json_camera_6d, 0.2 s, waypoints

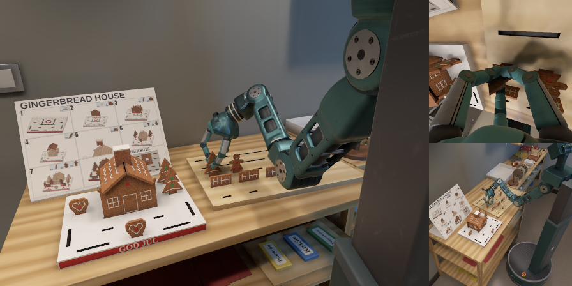R -5 58 917, -30 92 24, 93 34 -12, 4, tips 0 -8 151, 7 4 152, -13 7 153. Base. Camera 448, -2 -93 -36
{"arm": {"position": [-0.005, 0.058, 0.917], "rotation": [0.190, -0.193, 0.963, 0.934, 0.339, -0.116], "gripper": 0.004, "thumb": [0.000, -0.008, 0.151], "index": [0.007, 0.004, 0.152], "middle": [-0.013, 0.007, 0.153]}, "base": [0.000, 0.000, 0.000]}

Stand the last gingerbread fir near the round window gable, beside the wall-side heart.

{"arm": {"position": [-0.006, 0.041, 0.911], "rotation": [0.190, -0.194, 0.962, 0.934, 0.339, -0.116], "gripper": 0.000, "thumb": [0.000, -0.001, 0.147], "index": [-0.006, -0.004, 0.143], "middle": [0.003, -0.002, 0.144]}, "base": [0.000, 0.000, 0.000]}
